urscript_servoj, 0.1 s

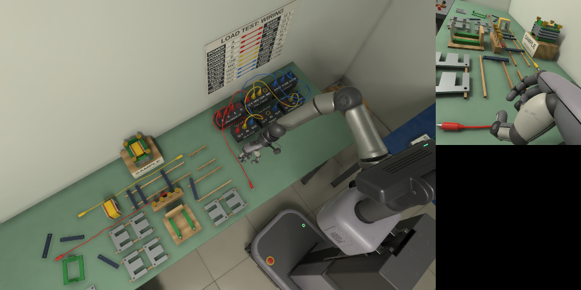R joints 115 22 28 101 48 -19 -86, 456 30 95, -35 41 -85, 74 68 2, 10, tips 14 23 90, 15 55 92, 5 36 62, -9 34 55. Torso joints 796. Base. Camera 224 442 1329, 28 -28 -92, -68 -73 1
servoj([2.0130, 0.3849, 0.4876, 1.7690, 0.8379, -0.3285, -1.5031])
rq_move(224)
set_thumb([0.014, 0.023, 0.090])
set_index([0.015, 0.055, 0.092])
set_middle([0.005, 0.036, 0.062])
set_ring([-0.009, 0.034, 0.055])
set_torso([0.796])
set_base([0.000, 0.000, 0.0000])

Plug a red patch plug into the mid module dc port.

servoj([1.9462, 0.2678, 0.4626, 1.6777, 0.7363, -0.4620, -1.5341])
set_index([0.014, 0.055, 0.092])
set_base([0.000, 0.000, 0.0001])
